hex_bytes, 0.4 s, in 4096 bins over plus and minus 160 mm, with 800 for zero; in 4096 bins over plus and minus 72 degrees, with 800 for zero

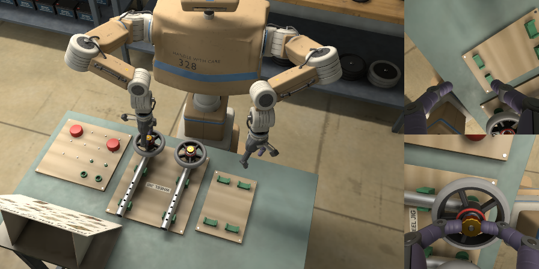R -193 1255 892, 0 100 0, 18 0 98, 20, tips 0 -19 130, 0 18 130. L 191 1172 753, 0 100 0, -73 0 -68, 57, tips 0 37 146, 0 -36 147. Base. Camera 1344, 1 81 59, 100 -1 0

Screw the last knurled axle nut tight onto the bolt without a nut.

7F47FE800804801CFCF678008008008008008008008008008008008008BD800800800800800800800800800
